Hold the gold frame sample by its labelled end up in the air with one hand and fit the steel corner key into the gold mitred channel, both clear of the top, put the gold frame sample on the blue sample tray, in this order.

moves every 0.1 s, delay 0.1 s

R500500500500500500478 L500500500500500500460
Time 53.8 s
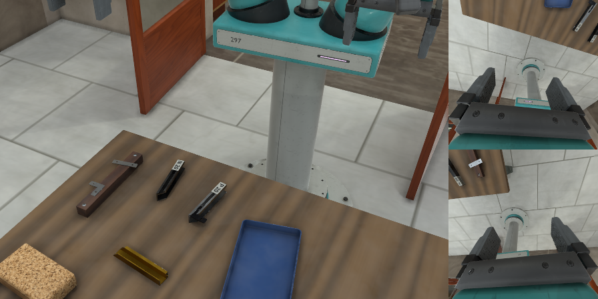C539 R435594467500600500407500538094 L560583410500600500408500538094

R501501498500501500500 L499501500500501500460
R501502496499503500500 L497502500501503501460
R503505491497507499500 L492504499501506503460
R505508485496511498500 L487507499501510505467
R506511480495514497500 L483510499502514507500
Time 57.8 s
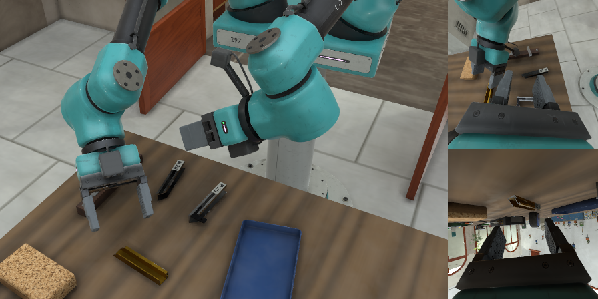C539 R464642375529559425592503538072 L490620404422553533556534576040

R501502494499503496500
hold
hold
R501500500
R501504498
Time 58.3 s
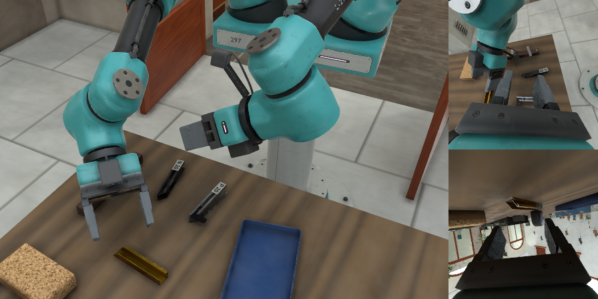C539 R464642373529558424594500535072 L490620404422553533556534576040

R502509495
R503515492
R503517490
R503516491499500500500
R502513494
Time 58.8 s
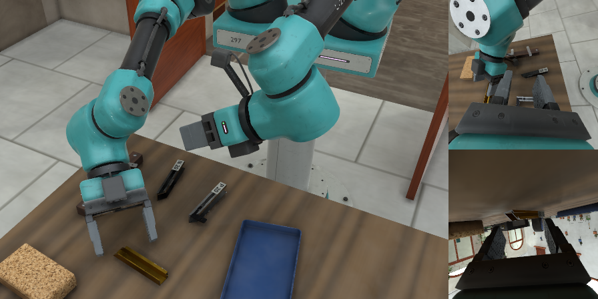C539 R466649369529558424593500536072 L490620404422553533556534576040

R501508496
R500505498
hold
hold
R500500500500500500460
R500500500500500500460
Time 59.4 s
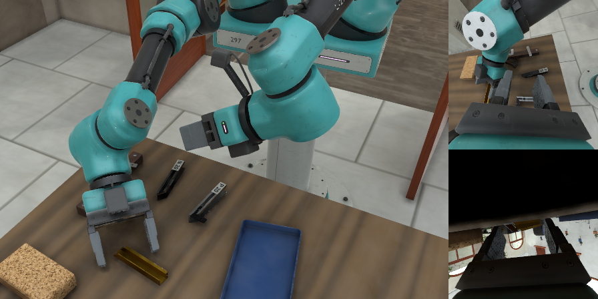C539 R466652369529557423593500536072 L490620404422553533556534576040

R500500500500500500460
R500500500500500500460
R500500500500500500460
R500500500500500500460
R500500500500500500490
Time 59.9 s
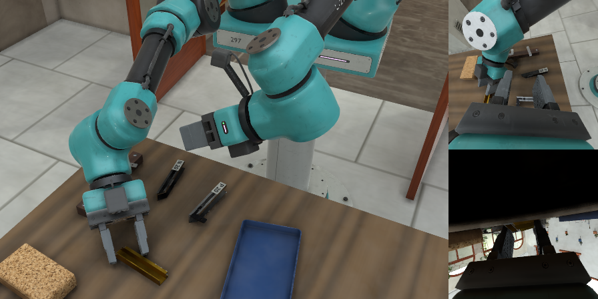C539 R466652369529557423593500536030 L490620404422553533556534576040

R500500500500500500474
hold
hold
hold
hold
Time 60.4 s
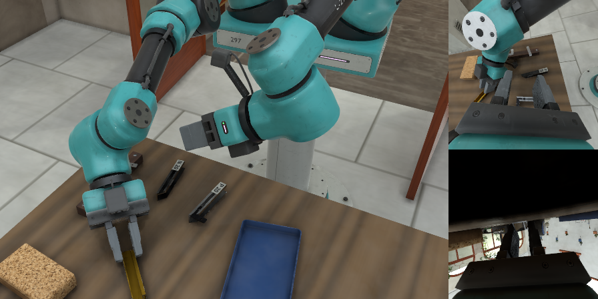C539 R466652369529557423593500536019 L490620404422553533556534576040

hold
R500496501
R499490503
R498483506
R497479508
R497480508
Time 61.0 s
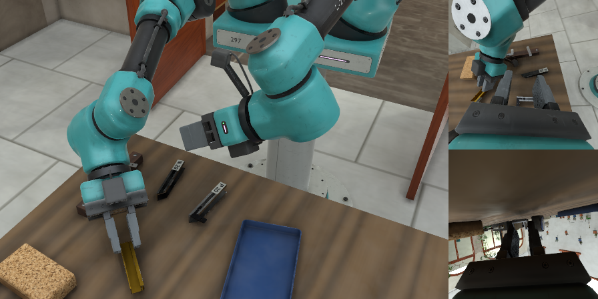C539 R465645371529557423594500535019 L490620404422553533556534576040

R498486506
R499493503
hold
R500500500
hold
R500499500 L500500500500501500500
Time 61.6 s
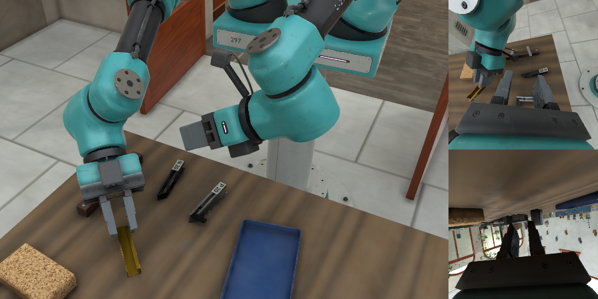C539 R465641372529557423593500536019 L490620404422553533556534576040

R501496503501499501500 L501501502500502499500
R502491508502499502500 L502503504500503497500
R504485515503498505500 L504506509501505494500
R505481522505497507500 L504511512501507492500
R507482530507495509500 L501512513501507492500
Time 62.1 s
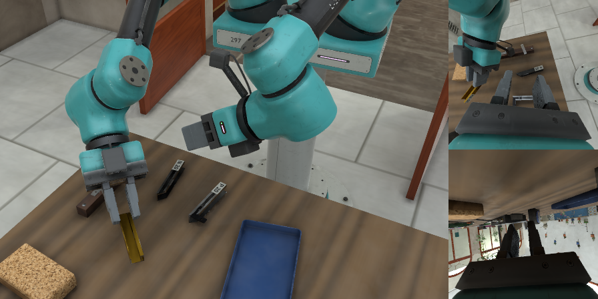C539 R466636378527562427592505538019 L491623408429558540564529571040

R509487536508494511500 L498512512501506493500
R510494539509494512500 L496510509
R510498541509493512500 L495508506500502499500
R510498541510492512500
R509496541510493512500
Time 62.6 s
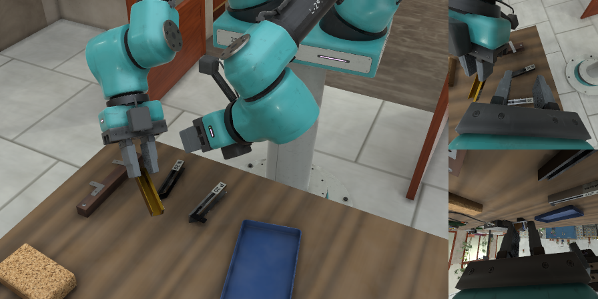C539 R471632400520578441584517551019 L489627412436562545570524567040

R510493541510492511500
R510490541510492511500
R509490538510492510500
R508491534509493508500
R505493526507495506500
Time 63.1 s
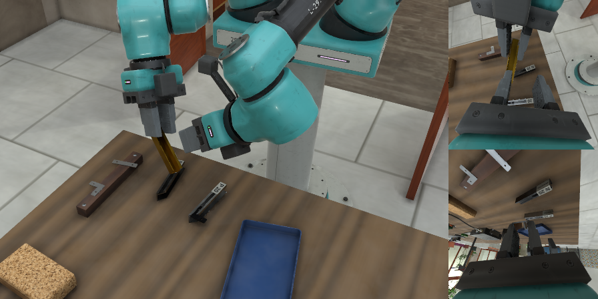C539 R476627421511590457572522566019 L490627412436562544570524567040

R504495517505497504500
R502498508502498502500
hold
hold
hold
L498502502
